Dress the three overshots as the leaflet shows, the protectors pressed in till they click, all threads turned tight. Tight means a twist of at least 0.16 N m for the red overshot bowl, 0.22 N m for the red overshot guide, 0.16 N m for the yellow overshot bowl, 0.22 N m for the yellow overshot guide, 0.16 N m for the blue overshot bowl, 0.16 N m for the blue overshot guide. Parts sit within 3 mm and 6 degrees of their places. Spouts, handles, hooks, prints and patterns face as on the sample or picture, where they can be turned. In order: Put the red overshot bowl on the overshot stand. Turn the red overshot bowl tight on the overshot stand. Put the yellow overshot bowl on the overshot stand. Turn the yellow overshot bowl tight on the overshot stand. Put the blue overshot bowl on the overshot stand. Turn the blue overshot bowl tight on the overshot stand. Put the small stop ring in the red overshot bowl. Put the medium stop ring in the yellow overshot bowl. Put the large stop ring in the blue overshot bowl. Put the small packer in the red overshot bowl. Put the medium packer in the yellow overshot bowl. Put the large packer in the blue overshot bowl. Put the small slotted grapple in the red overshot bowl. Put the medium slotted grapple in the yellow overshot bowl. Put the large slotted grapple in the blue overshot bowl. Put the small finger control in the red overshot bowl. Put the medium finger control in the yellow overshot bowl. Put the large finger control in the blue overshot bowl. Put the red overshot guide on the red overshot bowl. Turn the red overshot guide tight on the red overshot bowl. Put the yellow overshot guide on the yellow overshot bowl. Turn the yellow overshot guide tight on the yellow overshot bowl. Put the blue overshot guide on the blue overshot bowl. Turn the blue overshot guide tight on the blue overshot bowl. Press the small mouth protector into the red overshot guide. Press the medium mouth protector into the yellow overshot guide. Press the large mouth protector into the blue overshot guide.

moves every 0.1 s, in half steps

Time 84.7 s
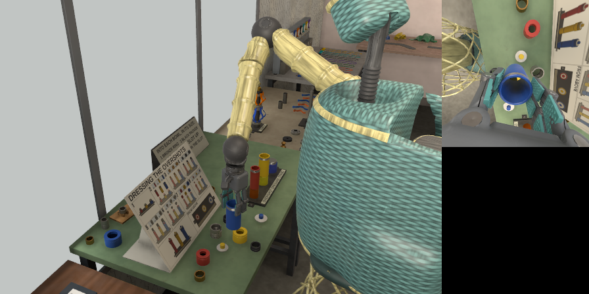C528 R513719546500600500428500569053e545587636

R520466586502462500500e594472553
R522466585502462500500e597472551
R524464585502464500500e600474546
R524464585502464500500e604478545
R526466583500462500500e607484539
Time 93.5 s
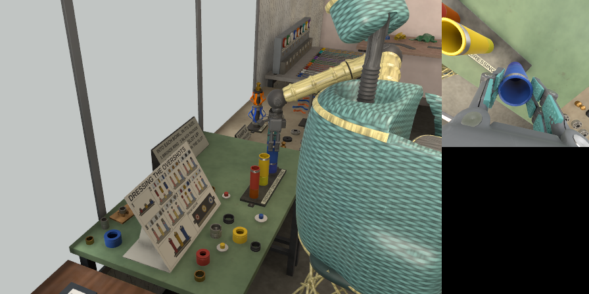C528 R560726674498600501511500599053e671619663

R513500495499604496500e500500500
R513500495497604496500e502506500
R513500495497602496500
R513500495498602498500
R513500495498600498500e504506497
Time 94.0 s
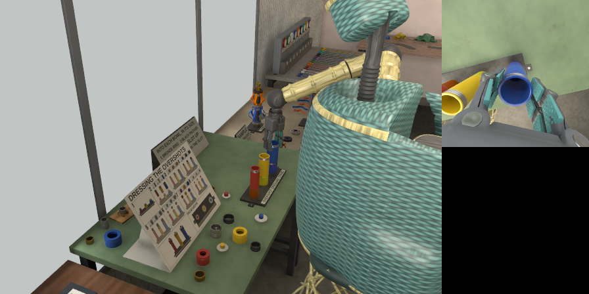C528 R560726674499600501587500548053e671619663

R513500495498600498500e506506497
R513500495498600498500e506510499
R513500495498602498500e506508499
R513500495500602498500e508506499
R513500495500602498500
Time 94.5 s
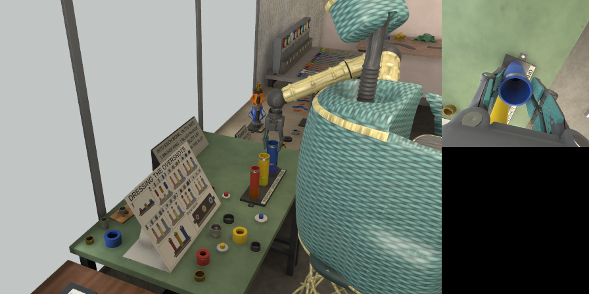C528 R560727674499600500591501458053e671620663

R513500495500602498500
R513500495502600498500
R513500495502568498500
R513500495500530498500
hold
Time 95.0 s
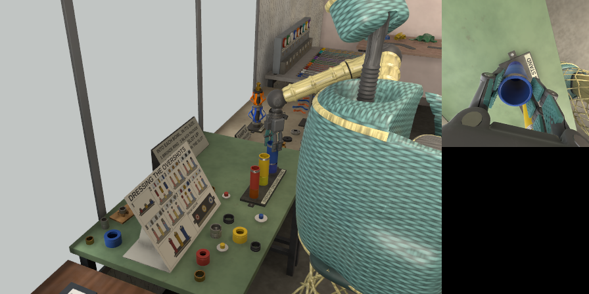C528 R560727674498600500543501410053e671620663

hold
R502494498500500500500
hold
hold
hold
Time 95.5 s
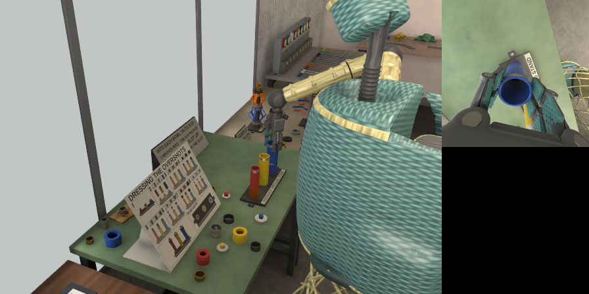C528 R560727674498600500542501409053e671619663

R500496498500500500500
hold
hold
hold
R500498498500500500510
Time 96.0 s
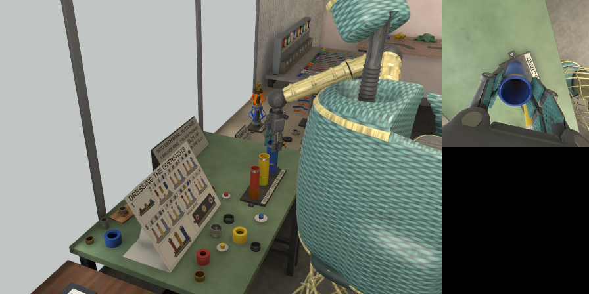C528 R560727674498600500542501409053e671619663

R500498498500500500509
hold
hold
R500500498500494498500
R506502497501460496500
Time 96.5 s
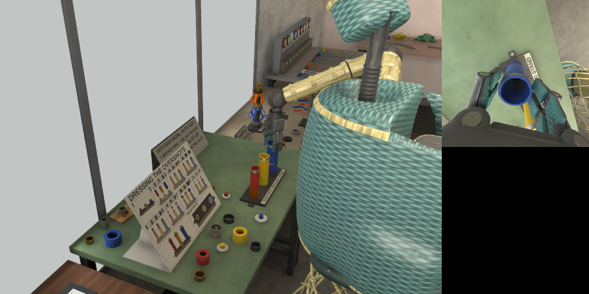C528 R560727674498600499543500410062e670619663

R511502496501424496500
R509502496502406498500e508506499
R504500497500402500500
R501500496500400498500
R501500496500398498500
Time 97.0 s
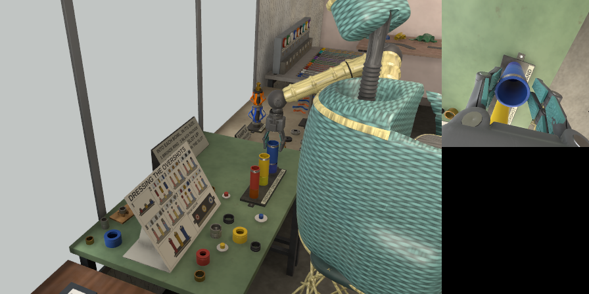C528 R561727674500600500596500470062e670619663

R503500495500398498500e502504500
R504502497500398498500
R504502497500398498500
R502502500500400498500
R502500500500400498500e500502500
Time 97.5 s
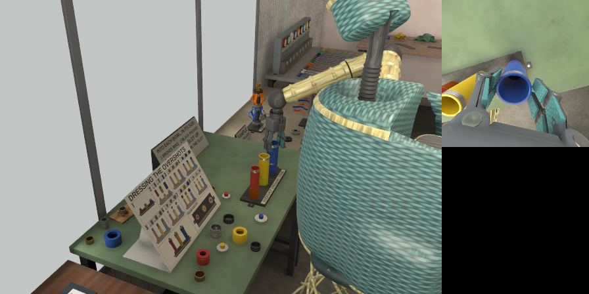C528 R561727674500600500580500560062e670618663

R500500498500400498500
R500500498500398500500
R496498499500398500500
R498498498500398498500e494496501
R498498498500398498500
